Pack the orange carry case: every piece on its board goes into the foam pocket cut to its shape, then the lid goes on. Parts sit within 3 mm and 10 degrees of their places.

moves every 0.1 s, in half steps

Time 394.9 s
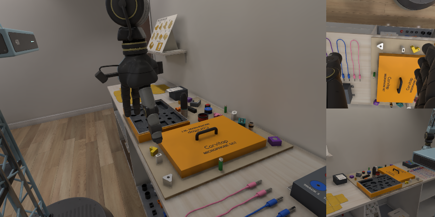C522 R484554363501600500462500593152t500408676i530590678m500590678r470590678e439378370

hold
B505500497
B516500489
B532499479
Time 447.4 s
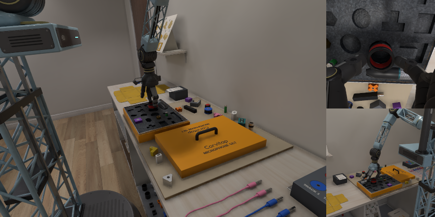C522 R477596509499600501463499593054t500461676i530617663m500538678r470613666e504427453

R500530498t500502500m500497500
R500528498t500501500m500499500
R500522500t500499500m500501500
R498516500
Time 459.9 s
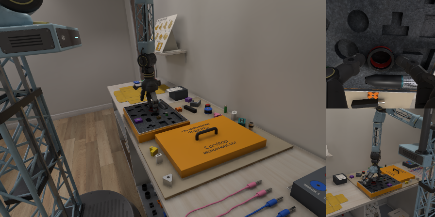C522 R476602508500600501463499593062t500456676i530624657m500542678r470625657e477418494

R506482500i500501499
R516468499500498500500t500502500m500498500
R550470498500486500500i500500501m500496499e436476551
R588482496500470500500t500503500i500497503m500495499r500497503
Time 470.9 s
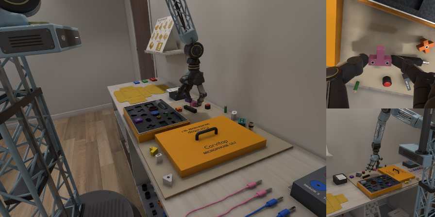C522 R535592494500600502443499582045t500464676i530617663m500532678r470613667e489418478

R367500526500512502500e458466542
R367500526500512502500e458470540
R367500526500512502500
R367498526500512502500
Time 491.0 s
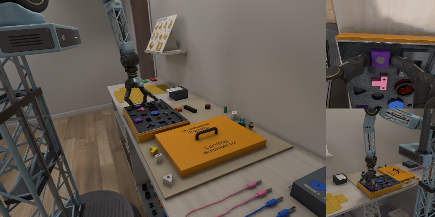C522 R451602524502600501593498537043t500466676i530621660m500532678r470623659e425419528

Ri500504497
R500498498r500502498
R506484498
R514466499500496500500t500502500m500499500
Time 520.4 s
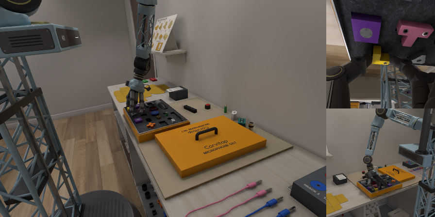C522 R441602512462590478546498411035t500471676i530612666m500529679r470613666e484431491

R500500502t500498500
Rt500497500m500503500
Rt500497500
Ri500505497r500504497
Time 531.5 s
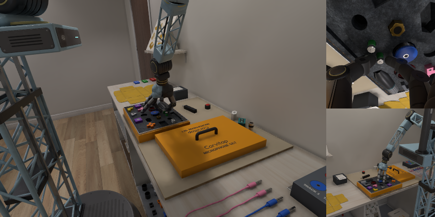C522 R494601490497596528401494512017t500479676i530619662m500519678r470619662e512442404

R502482500t500495500i500505496m500505500r500505495
R508468504498502500500t500492500i500504497m500508500r500504496
R531470515498508500500t500489500i500502498m500511500
R557482527496518500500t500489500m500511500r500502499e496472540
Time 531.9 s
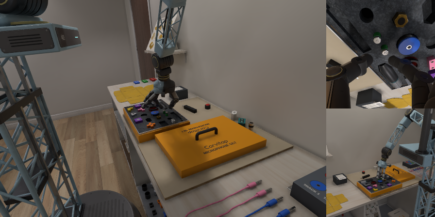C522 R499596492499596527401494516034t500470676i530624658m500528678r470624657e511435407

R586494540490540500500e500490548
R606498549486562503500i500501499e502506554
R615498555486570505500e504520554
R617500555486572505500e505530556
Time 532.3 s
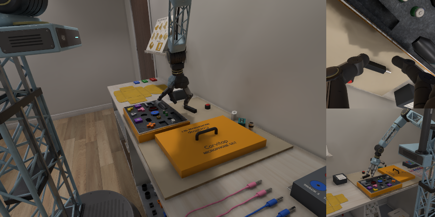C522 R519595501505598518415494552046t500464676i530624657m500533678r470625657e512436418

R617500555486572507500e505540556
R617500555486572507500e504552552
R610500553490568508500r500500499e502554554
R606502547492564508500t500501500e501560558
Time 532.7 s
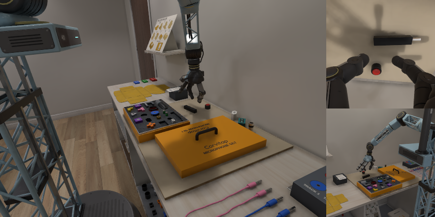C522 R543595512504600506454496589046t500464676i530624657m500534678r470624658e513447429

R598512542494554506500t500504500m500497500e498570552
R588524540496542506500t500508500m500493500
R567534529496528504500t500499500m500500501r500503497
R537538514498514500500r500503497
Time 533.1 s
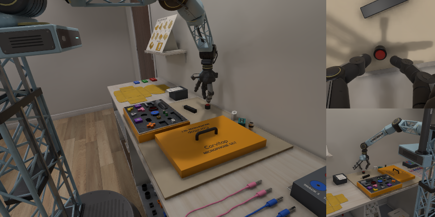C522 R563601521498600502487498599039t500468676i530624657m500531678r470619662e512463440

R512532505m500504500r500503497
R504516500r500503497
Rr500503497
hold
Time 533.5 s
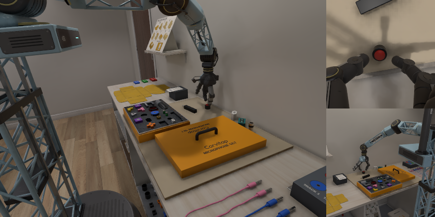C522 R564604521499600502487498599046t500464676i530624657m500533678r470616664e511467443

hold
R500514496
R502530496t500502500m500498500r500509492
R502536498
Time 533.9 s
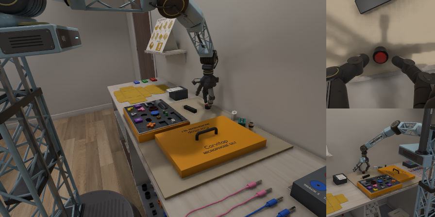C522 R564608521499600502487498599045t500465676i530624657m500533678r470617663e511469443

R500530500t500503499i500496504m500496499r500506495
R498518498t500503500i500501500m500498500r500506494
Rt500506500m500495500
Rt500508500m500493500
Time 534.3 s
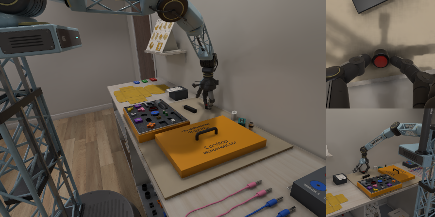C522 R564611521500600502487498599036t500469676i530624658m500529678r470619662e510473444

Rt500511500m500490500
Rt500501500m500499500
R500496500t500500499i500499501m500498499r500503497
R498478500i500497503r500501499e504486492
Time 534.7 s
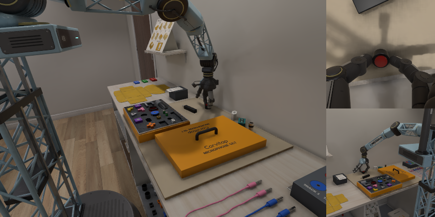C522 R564611521500600502487498599033t500471676i530624658m500527678r470618662e510472444

R492454496t500504499i500496504m500494499r500501499e507460484
R471434489500496498500i500496503r500501499e511430471
R443430483500492500500
R415440474500484502500
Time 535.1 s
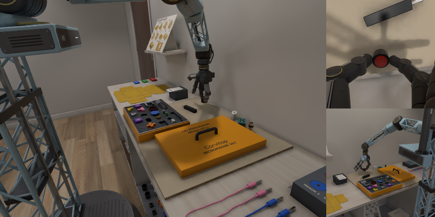C522 R557599519501600502484498599032t500472676i530616664m500527679r470616665e512458438

R394456467500476502500i500502498r500503498e502416460
R380474465500472502500e498428466
R376486464500470502500e495436478
R376494464498468502500e493446488
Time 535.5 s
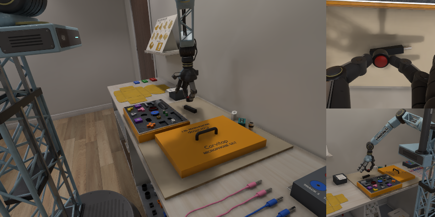C522 R530592511501600502462498593032t500472676i530613667m500527679r470618663e512441431

R376498464498468502500e492454496
R374500462498468502500e492460500
R374500464500470502500e490464508
R376500464500470502500e491468514
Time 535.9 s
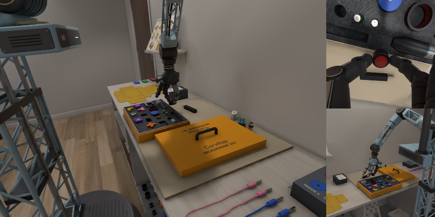C522 R506592504500600502444499583032t500472676i530613667m500527679r470618663e509431432

R376500464498468502500e491474520
R376500464498468502500e491482524
R378500463498470502500e495494520
R386500465500478502500e499506514
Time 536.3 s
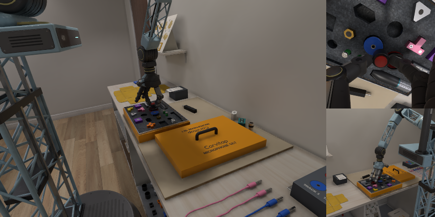C522 R476592495500600501425499566032t500472676i530613667m500527679r470618663e508427437

R401504470500484502500e503518512
R433516481e506530508
R468522491
R490516496
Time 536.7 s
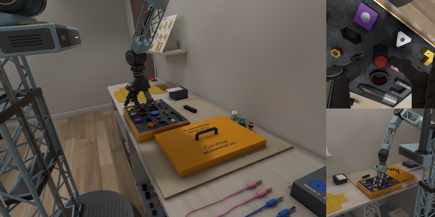C522 R464595491499600501422498562032t500472676i530613667m500527679r470618663e509432438

hold
hold
hold
hold
hold
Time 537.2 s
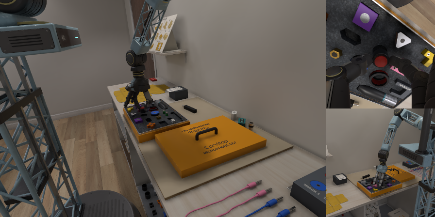C522 R464596491499600501422498562032t500472676i530613667m500527679r470618663e509433438

R502510498500500502500
R504522498500500504500t500502500i500504497m500496499
R504528498t500501500i500501499m500498500
R500526498t500499500i500501500m500501500
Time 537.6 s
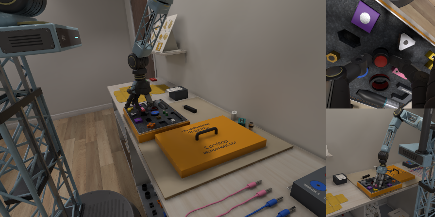C522 R465600491497600501422497562033t500471676i530612667m500527679r470618663e510436438

R498516498
R500506500t500499500i500501499m500501500
Rt500499500i500499501m500501500
Rt500497500i500502499m500503500r500501499
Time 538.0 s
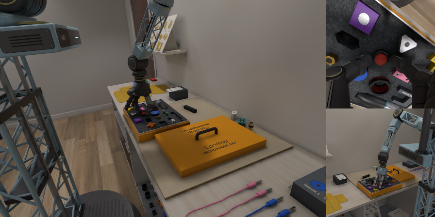C522 R464602491497600501422497562035t500470676i530613667m500529679r470618663e510439439

Ri500506495r500503497
Ri500508493m500502499r500505496
R500496500i500505496r500505496
R502480502i500505496r500504497
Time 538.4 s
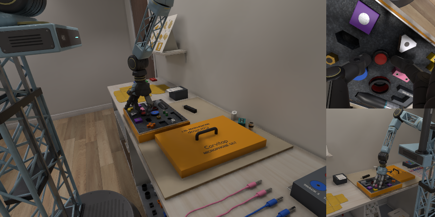C522 R465601491497600501422497562040t500468676i530616664m500531678r470624658e510438438

R510462504500504500500t500503500i500509492m500498500r500502498
R539458514500520500500t500503499m500498500r500501499e491456488
R567466527500538500500t500504499i500504497m500496499r500498502e495466480
R588480536498560500500t500502500i500505496m500498500r500500499e503488470
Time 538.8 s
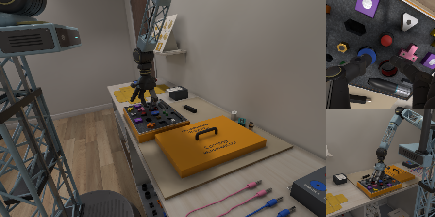C522 R475593495498600502436497577034t500471676i530621660m500528678r470624658e509430436

R596492540500578500500t500502499i500503497m500497499r500499501
R598500538500586500500t500502500i500499500m500497500r500498502
R598502540500586500500t500501500i500502498m500501500r500503497
R596502540500584498500t500502500i500502498m500498500r500501499e506522494
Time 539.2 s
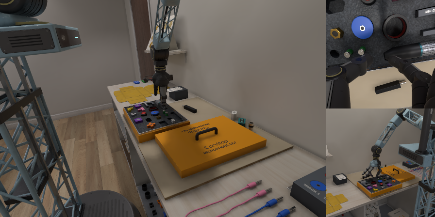C522 R496593504498600502495498600031t500472676i530619662m500527677r470622659e510433431

R598500540500584498500t500499500i500505496m500500501r500503497e506524496
R598500538500584498500i500505496r500504496e504522504
R598502540500584498500e503524514
R596508542500584498500e503532520
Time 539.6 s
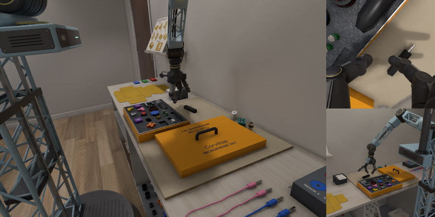C522 R517593512500600502556498583031t500472676i530624658m500526678r470622660e511438432

R594518540500580498500e503540524
R582536532500562498500i500501499e501548530
R563548525502540498500e501554528
R537548514500520496500e501550520
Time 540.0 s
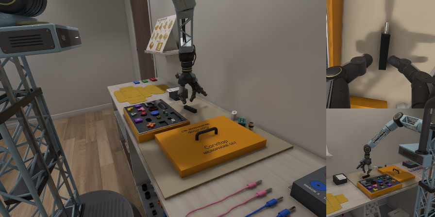C522 R534601519500600501585499553032t500471676i530625657m500526678r470622660e512449437

R514538505e499530518
R502524502502498498500
hold
hold
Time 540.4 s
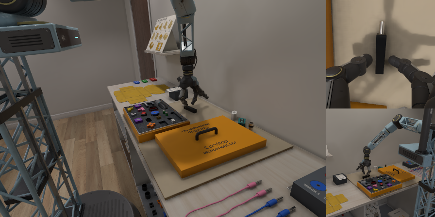C522 R535605519501600502585498552032t500471676i530625657m500526678r470622660e512454439

hold
R498514500
R500526500t500501500m500497500r500503497
R500532498m500497499
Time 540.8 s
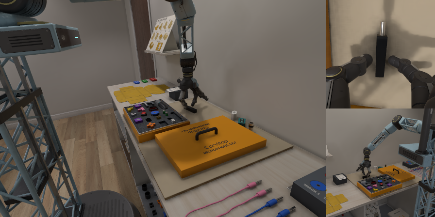C522 R534608519501600502585498553031t500471676i530625657m500526678r470622660e512456440

R502526498t500502500i500496503m500495499r500501499
R500516498t500502500i500499500m500497500r500504497
Rt500504500i500501499m500496500
Rt500504500m500496500
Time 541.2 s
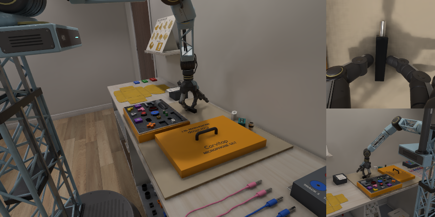C522 R535612519502600502585498553023t500474676i530624657m500521678r470623658e512459441

Rt500504500m500495500
Rt500504500m500495500
Rt500501500m500499500
Rt500502499i500496504m500497498r500496503
R500496500i500493506r500494505
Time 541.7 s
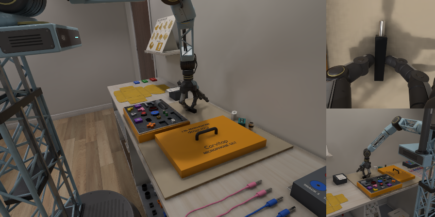C522 R535612519502600502585498553019t500476676i530624657m500519678r470624658e512459441

R498476500t500503499i500493506m500495498r500493506
R498452496500496500500i500496503r500494505e501462486
R491438486500474500500i500496503m500496499r500495504e505456468
R487438477500448500500e504454458
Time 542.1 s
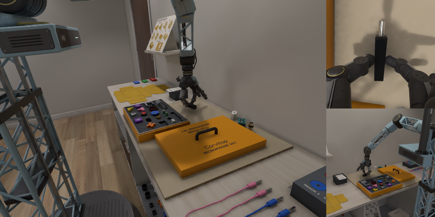C522 R534603518502600502580497559019t500476676i530617663m500519678r470616664e512452437

R485450471500430500500i500496503r500497502e504464456
R481466471498420500500e504480454
R481474469498414502500e504488456
R478482465498414502500e502488460
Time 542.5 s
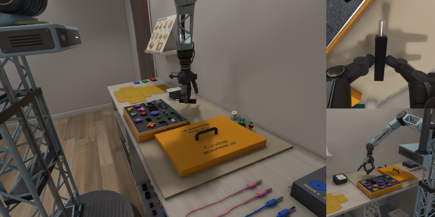C522 R530595511501600502534498594019t500477676i530614666m500519678r470613666e513446428

R478488463500416502500e502492458
R476490465500414500500e502496458
R478492463500414500500e500492462
R476496461498412500500e500494464
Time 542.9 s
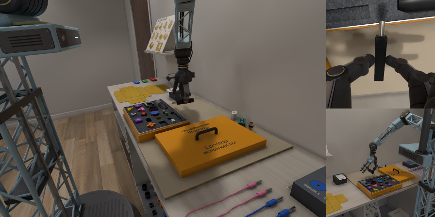C522 R525593505500600502478498598019t500477676i530614666m500519678r470613666e513444419

R476498459498410500500e500498462
R476498459500410500500
R474500461500412502500
R474500461498412500500e499494470
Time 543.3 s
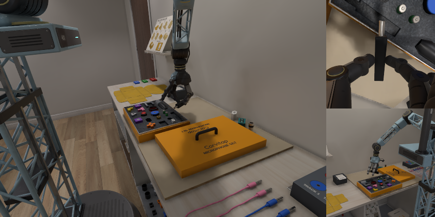C522 R519592495499600501417498556019t500477676i530614666m500519678r470613666e513442412

R474500461500410500500e499498468
R476500459500410500500e497490474
R474500457500412500500e495484478
R470502457500416500500e495486476
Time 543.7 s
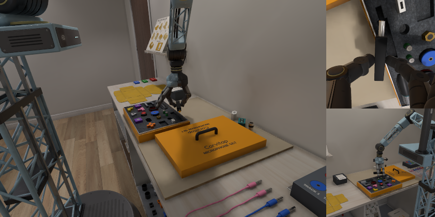C522 R514592486499600500400499492019t500477676i530614666m500519678r470613666e512440406

R476510461500438500500e497496480
R485520473498470502500e501512488
R491518488498490502500e502512498
hold
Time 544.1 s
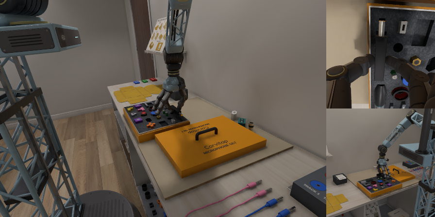C522 R510595480499600499407499463019t500477676i530614666m500519678r470613666e512441403

R498500500
hold
hold
R500500502494500498500
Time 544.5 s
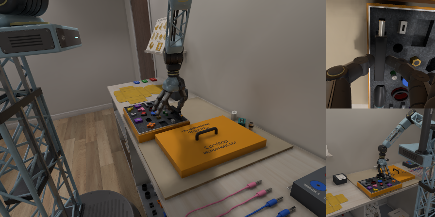C522 R510596480499600499407498463019t500477676i530614666m500519678r470613666e512441403

R498502502486500495500
R498506504482502493500
R498506504482502491500m500496499
R498508502488500495500t500501500m500498500
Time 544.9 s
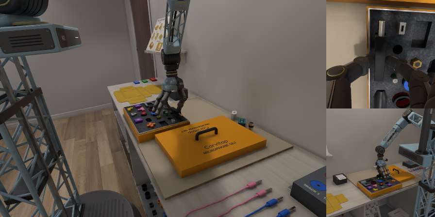C522 R510597480502599489407498464019t500477676i530614666m500519678r470613666e512440414

R498514502494500498500t500499500m500501500
R500514498
Rt500499500
R500502500t500498500i500502499m500503500r500502499
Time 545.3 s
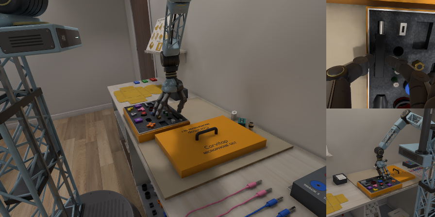C522 R510599480504599485407498464020t500476676i530614666m500520678r470613666e513442417

Ri500506495m500504500r500507495
Rt500499500i500508494r500508493
Rr500507494
R500498500i500503497m500501500r500505495
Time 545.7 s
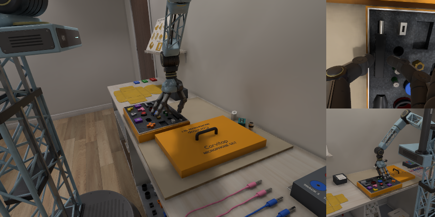C522 R510599480504599485407498464026t500474676i530619662m500523678r470620660e513442417

R502486500t500496500i500505496m500504500r500504497e500494490
R508470500t500495500i500505496m500505500e497480486
R538468498502506502500i500505496r500501499e497482474
R574478497506516504500i500504496e498496462
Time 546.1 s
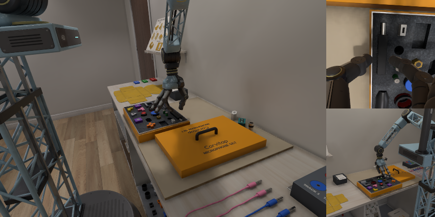C522 R511595480504599485407498464032t500471676i530622660m500527678r470625657e512439414

R604490495512528505500i500502498e501520444
R622498495516538505500i500502498e501534432
R630500494518544505500i500504496r500503497e501548440
R632502494520546503500r500503497e499552444
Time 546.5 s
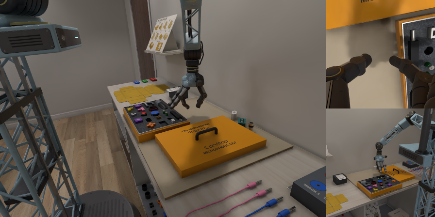C522 R538593479496600496401496490035t500470676i530622660m500528678r470620661e513446402

R632500494520544501500r500503497e498552450
R630502492520544499500i500503497r500503497e498558462
R630502494520546497500r500503497
R628502496520546495500t500501500m500499500r500507494
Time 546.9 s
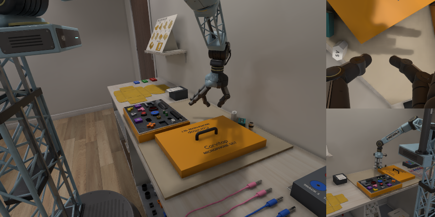C522 R566593478496599511403494523035t500469676i530621660m500528678r470617663e512458395

R622508497518538495500t500504500m500496500e498558496
R610520493514530493500t500502499i500503497m500497499r500508493e498564506
R576532497510520494500t500501500m500499500r500503497
R538536500504508496500t500499500m500501500
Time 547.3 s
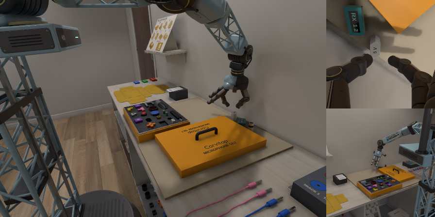C522 R589597477502598522411492544030t500472675i530620661m500525678r470625657e512471396

R510528502t500498500i500503497m500503500
R500514502t500498500m500503500
Ri500503497
Ri500503497
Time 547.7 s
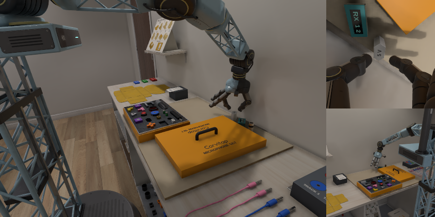C522 R590601477503598522411493545034t500470676i530619662m500528678r470624657e512474398

Ri500503497
Ri500503497
Ri500503497
R502498502
Ri500505496
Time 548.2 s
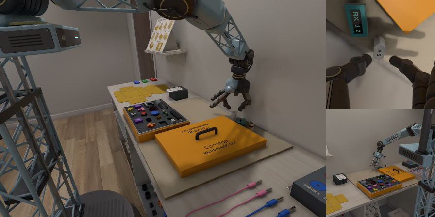C522 R590600477504598522411493545035t500470676i530615665m500528678r470624657e512474398

R500500502i500506495
hold
Ri500505496
R500504498i500505496
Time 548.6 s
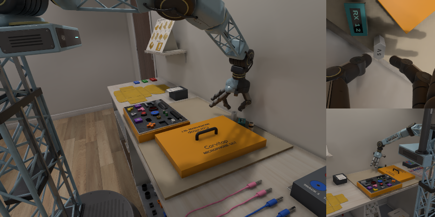C522 R590600478503598522411493545035t500470676i530619662m500528678r470624657e512474398

R500516496i500505496
R500526496500502500500t500502500i500503497m500498500
R500530498t500501500
R498526500t500502499i500499501m500497499r500496504
